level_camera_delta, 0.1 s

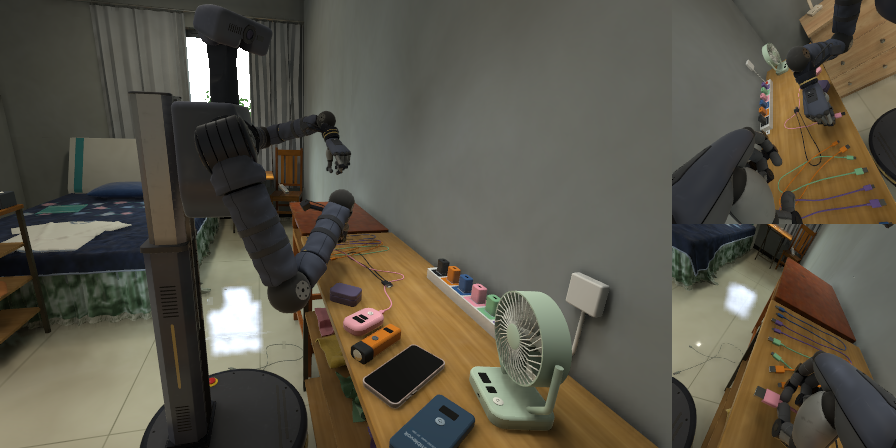R -13 388 1022, -10 99 3, 0 -3 100, 0, tips 17 37 106, 19 52 107, 7 44 70, -10 41 62, -22 39 56. L 0 169 1247, 0 100 -1, -49 0 87, 20, tips 17 -23 106, 17 -71 107, 6 -43 74, -10 -40 66, -21 -39 59. Base. Camera 442, 1 28 96, 100 -3 0

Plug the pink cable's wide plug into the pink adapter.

R506470498500500500500t500504498i500496498m500500501r500500500l500500500 L500500500500500500501t500501500i500500500m500500500r500500500l500500500 B500500500
